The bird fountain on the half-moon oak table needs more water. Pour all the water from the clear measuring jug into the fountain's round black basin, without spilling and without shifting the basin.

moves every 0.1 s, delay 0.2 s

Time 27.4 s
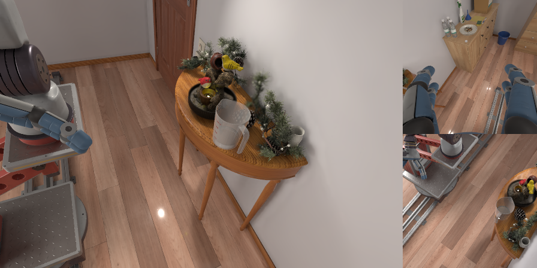C548 R458559281567559455441507420126t518426647i518574647m482574647r482426647e386486391

hold
R503507502501500502500
R509517505502500505500
R515527508503499508500
R520534511503498510500
R525539514502498511500
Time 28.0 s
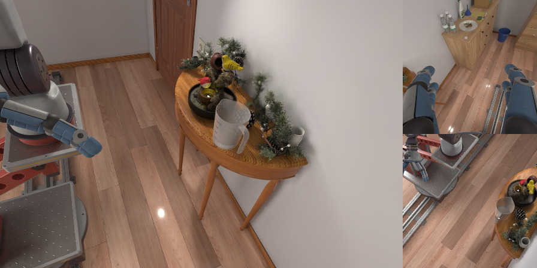C548 R460564282564563457441506420126t518426647i518574647m482574647r482426647e386486389

R530540517500497512500
R534537520498495511500
R537533523496493508500
R538528526494492505500
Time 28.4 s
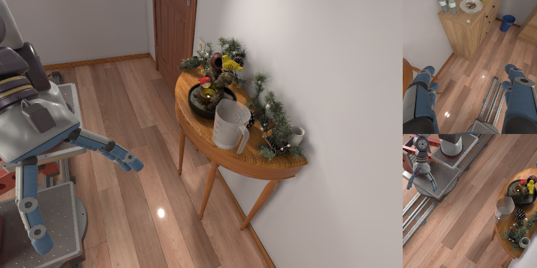C548 R472581288554574460443497418126t518426647i518574647m482574647r482426647e389485379

R539524528494492503500
R539519532495491501500
R539516535495490499500
R538513538496489497500
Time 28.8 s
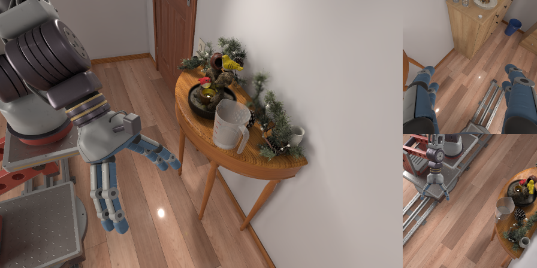C548 R489594300553575460454486412126t518426647i518574647m482574647r482426647e398485370

R536511541497488496500
R533510544499488495500
R531510545500488495500
R528510546500487495500
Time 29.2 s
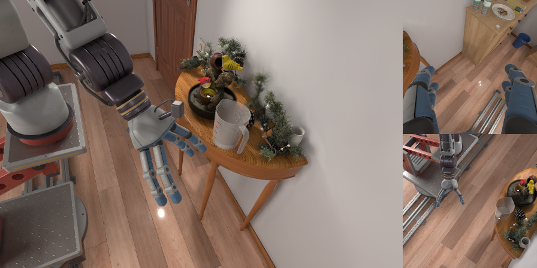C548 R505599316562570465468482407126t518426647i518574647m482574647r482426647e407486367

R524510548501487495500
R521509549502488495500
R519509550503488495500
R515509551504487496500
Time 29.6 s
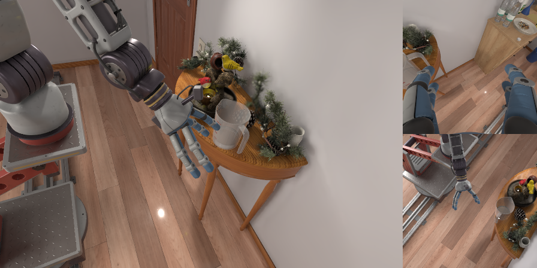C548 R517604337572566478484484403126t518426647i518574647m482574647r482426647e416488367

R512509551505487497500
R509509551505487497500
R506510551506488497500
R502508549506488498500
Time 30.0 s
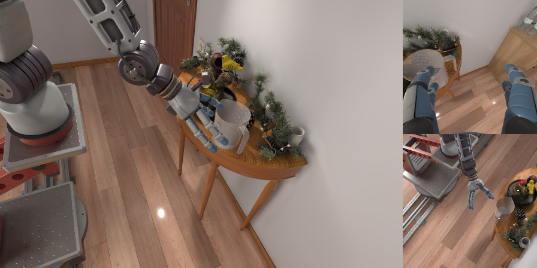C548 R524608359578562495502490401126t518426647i518574647m482574647r482426647e423489369

R500507544505489499500
R499506535505491499500
R499504525504494499500
R499503515502496500500
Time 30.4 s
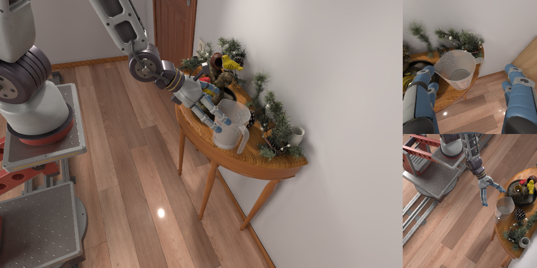C548 R525611380579560513518497402126t518426647i518574647m482574647r482426647e428491373

R499501508501498500500
hold
R500500500
hold
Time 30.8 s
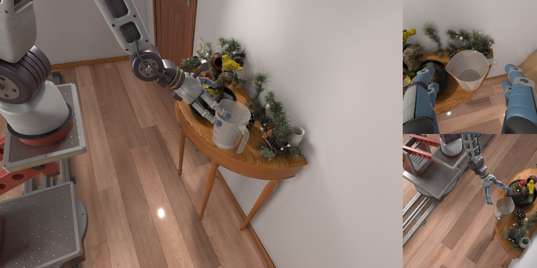C548 R525612386579559518523500403126t518426647i518574647m482574647r482426647e431492375

hold
R500501500
R500508500
R500517501
R501525502500499499500
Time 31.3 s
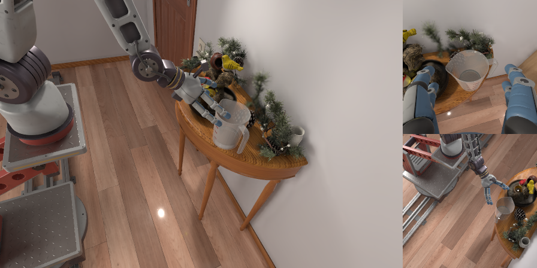C548 R525613386579559518523500403126t518426647i518574647m482574647r482426647e432492375

R501531502501499498500
R502537502502500494500
R504540503503500489500
R511538504503500486500
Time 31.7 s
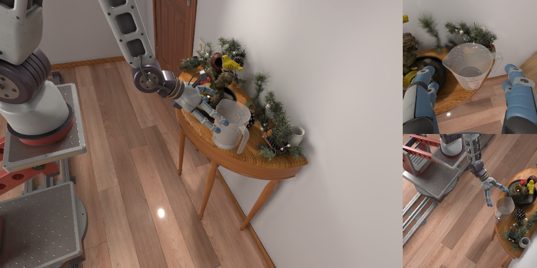C548 R525622387579558519523500403126t518426647i518574647m482574647r482426647e443497375

R518533505503500486500
R523522506503500488500
R524510506502500491500
R520502505
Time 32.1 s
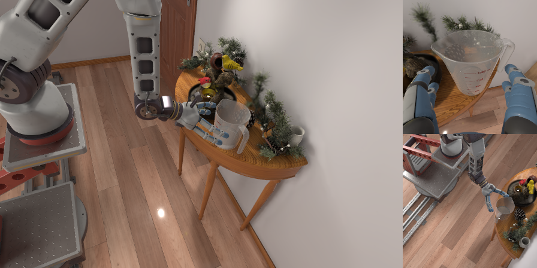C548 R530638389588542521524500403126t518426647i518574647m482574647r482426647e469517375

R515500504501500499500t500502500i500499500m500499500r500501500
R509500503t500505500i500495500m500495500r500505500
R505501502t500508500i500492500m500492500r500508500
Rt500510500i500490500m500490500r500510500
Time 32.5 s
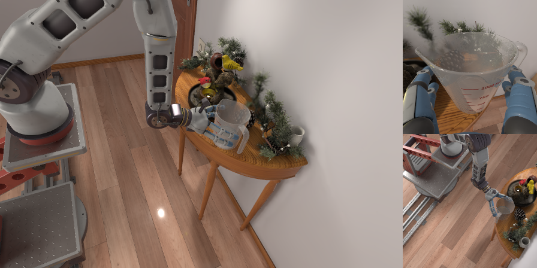C548 R539640391591534522523500403126t518426647i518574647m482574647r482426647e475524377

Rt500510500i500489500m500489500r500511500
Rt500497500i500500499m500493500r500507500
Rt500503502i500490503m500492502r500507502
Rt500512504i500478504m500482504r500516503
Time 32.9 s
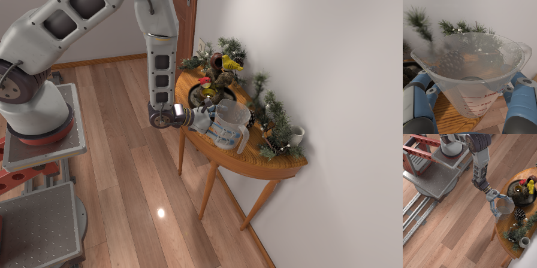C548 R540641391591534522523500403114t518435646i518565646m482563647r482438647e475525377

Rt500521504i500470504m500474504r500524503
R500498500
R499493500500501500500m500475502
R498487500500502500500t500517503m500474502
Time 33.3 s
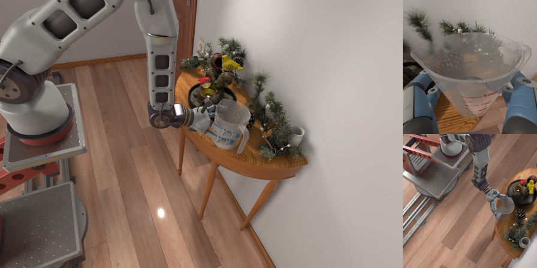C548 R540641391591534522523500403115t518433647i518564647m482562648r482440648e475525377

R496483502499505500500t500517503i500470503
R493480503499509499500
R490481505499512499500
R487483505498513499500
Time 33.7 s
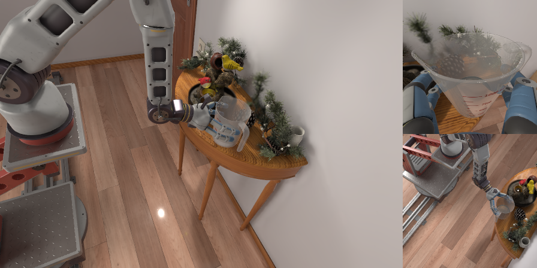C548 R539636391592535518520500402114t518434647i518565647m482562648r482441648e471520379

R485486506496515499500
R484489506494516498500
R483492507492516499500
R484494507491515499500
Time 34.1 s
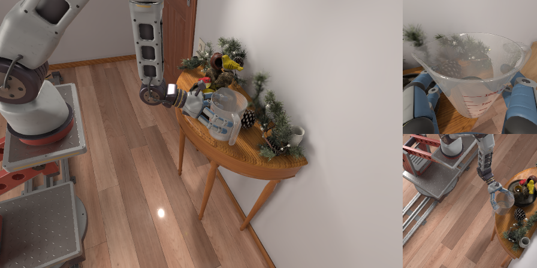C548 R534629393594533499500496400114t518434647i518565647m482562648r482441648e463514391

R485495507491515499500
R485497506490515500500
R484498507490515501500
R485499507489514501500
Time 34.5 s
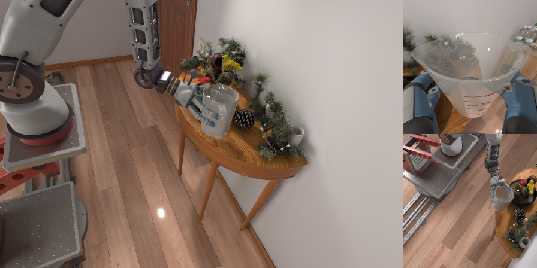C548 R527626395592531474478485404114t518434647i518565647m482562648r482440648e457513406

R485499506489514502500
R485500506489514502500
R485501507488513503500
R485502506488512504500
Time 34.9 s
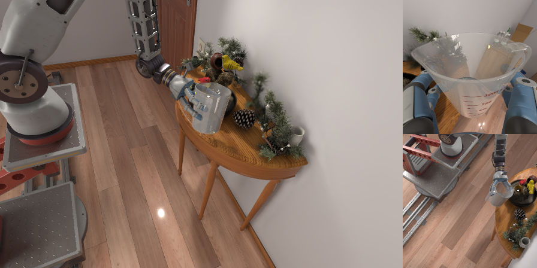C548 R520625397583527450459469414114t518434647i518565647m482562648r482440648e453516418

R484502506488511504500
R484504506487510505500
R485505506487508506500
R486505504489506506500
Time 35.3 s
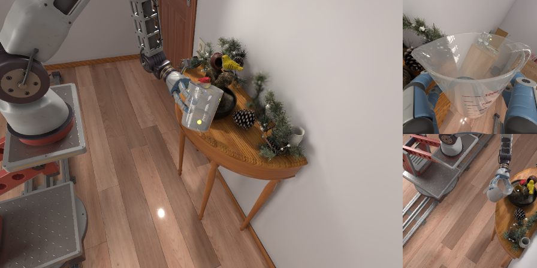C548 R513626400571520432446453430114t518434647i518565647m482562648r482440648e452521428

R488504504490503505500
R490504503491501504500
R493505502493500503500
R496504501495500503500
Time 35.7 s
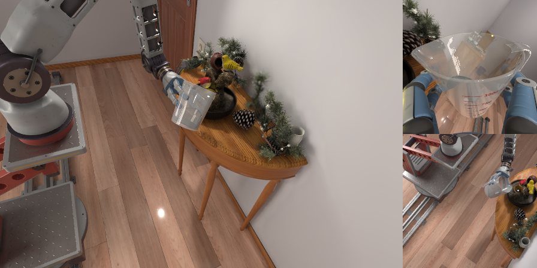C548 R506628402563514423446437444114t518434647i518565647m482562648r482440648e452527435

R499503501497500502500
hold
R500500500
hold
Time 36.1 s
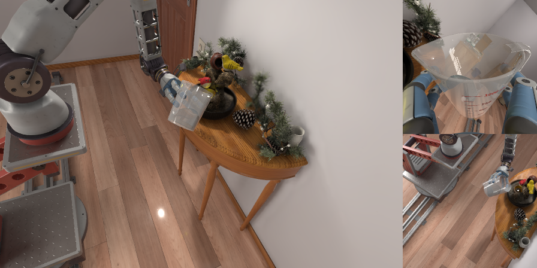C548 R504630402562510422448431450114t518434647i518564647m482562648r482440648e453531438

R500499500499500500500
R499501501495500502500
R499504502491499505500
R500504503488499506500
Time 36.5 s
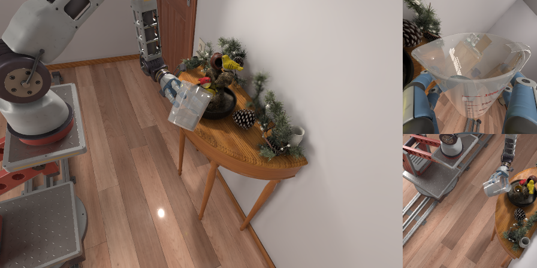C548 R504630402562510422448430450114t518434647i518564647m482562648r482440648e453531438

R500503503487500507500
R501502503487500507500
R501501502488500506500
R502500502489500505500
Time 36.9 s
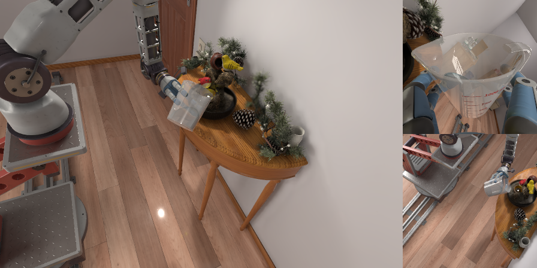C548 R504631403562503422455419462114t518434647i518564647m482562648r482440648e454536441

R501499502491500505500
R501499502493500504500
R501498502494500503500
R501498502496500502500
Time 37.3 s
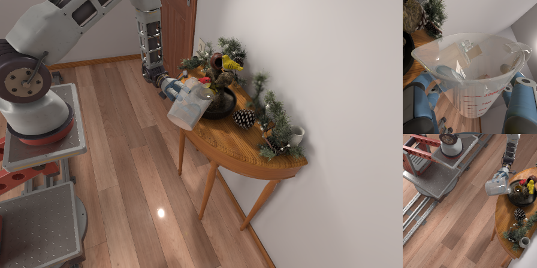C548 R505631404562496422463410475114t518434647i518564647m482562648r482440648e456541443

R500498501497500501500
R501499501497500501500
R501499501497500501500
R500498501498500501500
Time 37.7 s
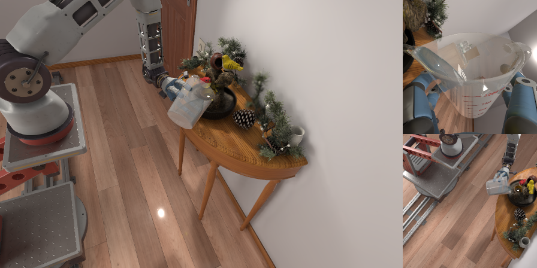C548 R505631405562493422466408482114t518434647i518564647m482562648r482440648e456542444

R500498501498500501500
R501498500498500501500
R501499500498500501500
R500499501498500501500
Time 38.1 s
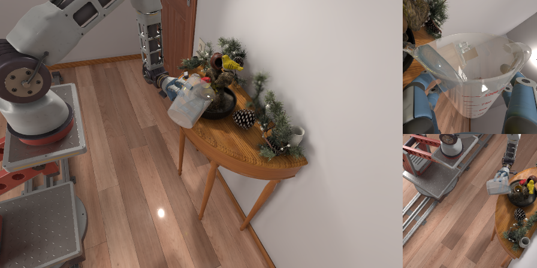C548 R505630406562491422468407485114t518434647i518564647m482562648r482440648e456542444

R500499501498500501500
R500498501498500501500
R501499501498500501500
R501499501498500501500
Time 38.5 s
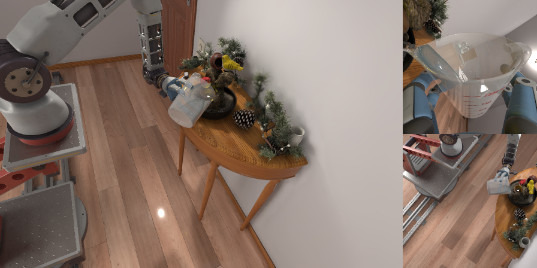C548 R506630406562490422469406487114t518434647i518564647m482562648r482440648e457543444

R500499500498500501500
R500498500498500501500
R500499501498500501500
R500499501498500501500
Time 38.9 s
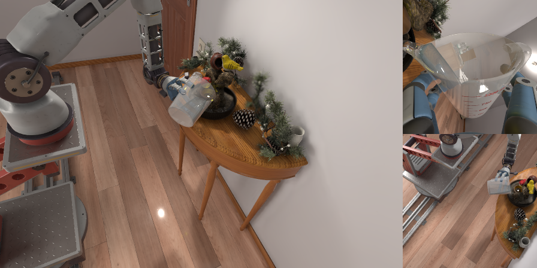C548 R506630406562489423471405490114t518434647i518564647m482562648r482440648e457543444

R500499501498500501500
R501498501498500501500t501518503i499469502m499475502
R501498501497500502500
hold
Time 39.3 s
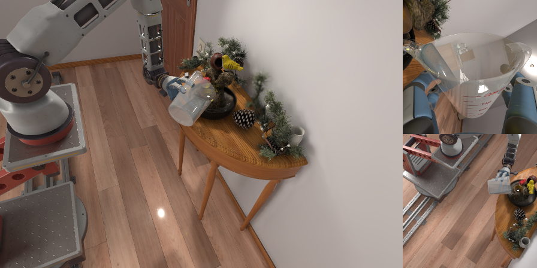C548 R506629407563488423472404493114t518434647i518564647m482562648r482440648e457543444

R500498500498500501500
R500498501497500501500
R501498502497500501500
R501498502497500502500
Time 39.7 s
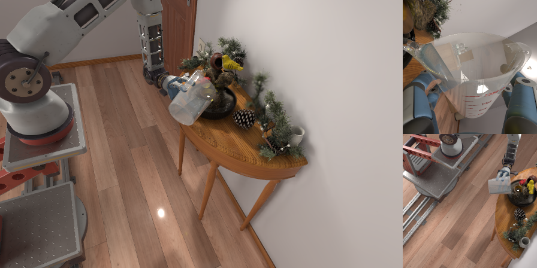C548 R506628407563486423474403496114t519434647i518564647m482562648r482440648e457543444

R501498501497500502500
R501498501497500502500
R501498501496500502500
R501498502495500502500
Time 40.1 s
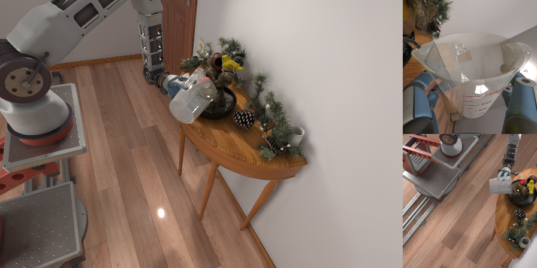C548 R507628408563485424476403500114t519434647i518564647m482562648r482440648e457544444

R501497503495500502500
R501496503494500503500
R501495503493500504500
R502496504492500504500
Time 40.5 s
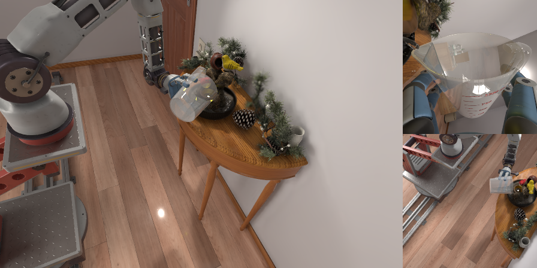C548 R507627408564482425480402507114t519434647i518564647m482562648r482440648e457545445

R502495504491500504500
R502496504491500504500
R502496504492500504500
R502497504494500504500
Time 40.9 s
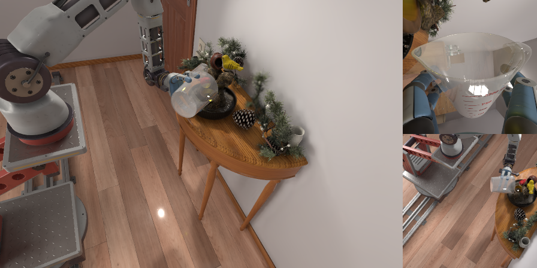C548 R508625410565477428486403518114t519434647i518564647m482562648r482440648e457545445

R502497503496500503500
hold
R500499500499500500500
hold
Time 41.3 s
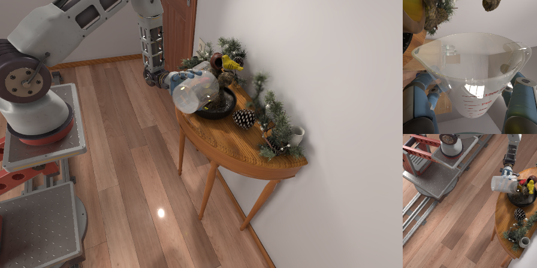C548 R509623412566474430492404527114t519434647i518564647m482562648r482440648e457546445

R500500500
hold
hold
R499502499503500498500
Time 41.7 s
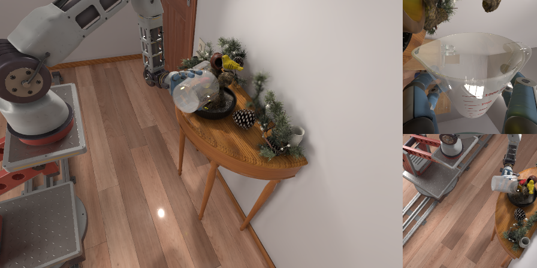C548 R509623412566474430492404528114t519434647i518564647m482562648r482440648e457546445

R499504497507500496500
R498505495510499495500
R497505494511500495500
R497507494513500494500t499518504r500521502
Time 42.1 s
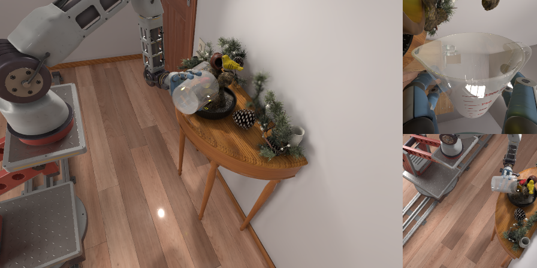C548 R508624411566475429489403523114t519434647i518564647m482562648r482440648e457546445

R497508493514500492500
R496508492515500492500
R496508493516500492500
R496507493516500492500
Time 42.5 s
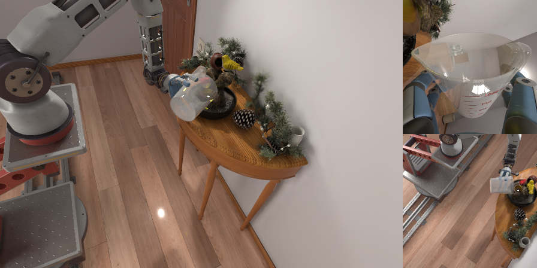C548 R507627408564482425479402505115t518434647i518564647m482562648r482440648e457545445

R497507493516500492500
R497505494516500492500
R497502496516500492500
R498500496515500492500
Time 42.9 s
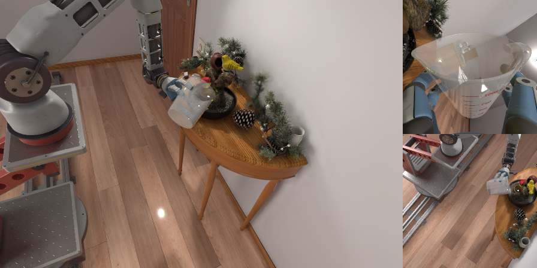C548 R505631405562493422466408482115t518434647i518564647m482562648r482440648e456542444

R499498497515501492500
R499497497516501492500
R499495498516500491500
R505492497516500492500
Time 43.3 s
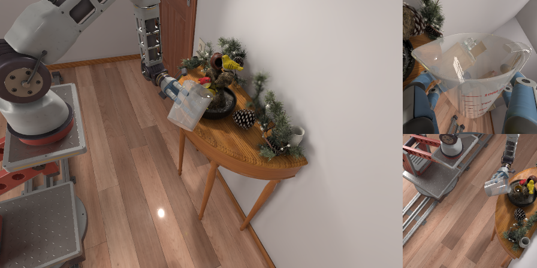C548 R505632404562503421455419461115t518434647i518564647m482562648r482440648e455537441

R511490496516499492500
R515490495515497492500
R517493494514494493500
R517494493513491494500
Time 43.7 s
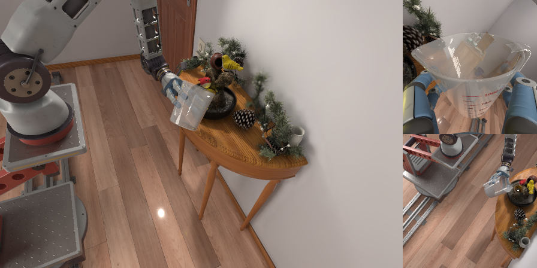C548 R507629402563514424446438444115t518434647i518564647m482562648r482440648e452528435

R517495493513489495500
R516496494513488495500
R515497494512488496500
R515499494511487497500
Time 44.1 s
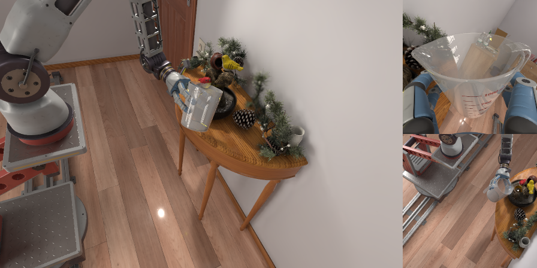C548 R514627400574522436449457426115t518434647i518564647m482562648r482440648e452520426

R516499493511486498500
R516500493511485499500
R516500493511485499500
R516502493510485499500
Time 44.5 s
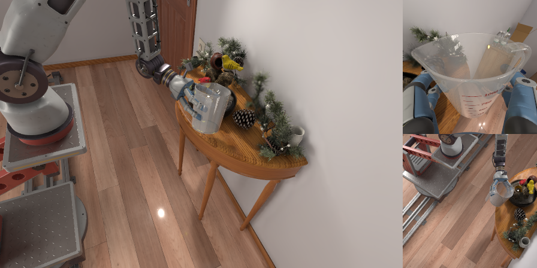C548 R522626398585527456463473411115t518434647i518564647m482562648r482440648e454516416

R516503493509485500500
R517505494509484501500
R517506494509484501500
R517509493507484501500
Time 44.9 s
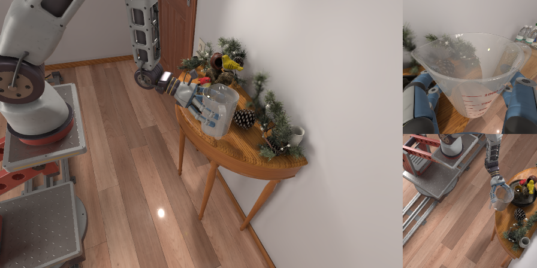C548 R529627395593531480483488402115t518434647i518564647m482562648r482440648e459513403

R516511493505484501500
R514514494503485501500t500519503i500468503m500476502r500520502
R512515495501487500500
R509517497500491500500
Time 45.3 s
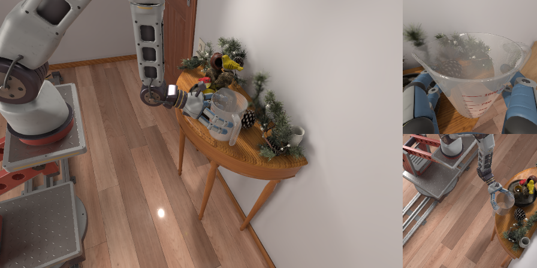C548 R536631393594534506507499400115t518434647i518564647m482562648r482440648e466516387

R506516498500494500500
R503513499500496500500
R501509499
R500505500
